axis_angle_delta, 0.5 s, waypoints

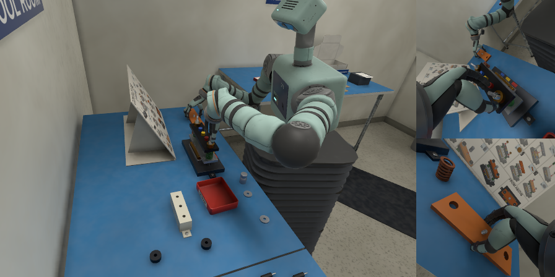R 431 -279 14, 0 0 -100, 96 29 0, 49, tips 13 8 105, 17 70 105, 4 71 105. L 379 131 151, 0 -1 -100, -20 98 -1, 38, tips 13 -14 105, 20 -64 106, 5 -66 106. Base. Camera 464 888 619, -8 -84 -53, -100 5 7

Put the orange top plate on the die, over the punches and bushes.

right position: 0.0 0.0 0.0; gripper: 3.5; thumb: 0.4 4.1 -1.3; index: -0.1 -2.8 -0.7; middle: 0.0 -1.7 -0.4
left position: -0.1 -0.1 2.3; rotation: -1.00 -0.02 0.03 0.2; gripper: 3.8; thumb: 0.0 0.1 0.0; index: 0.0 -0.2 0.0; middle: 0.0 0.2 0.0
base: 0.0 0.0 0.0
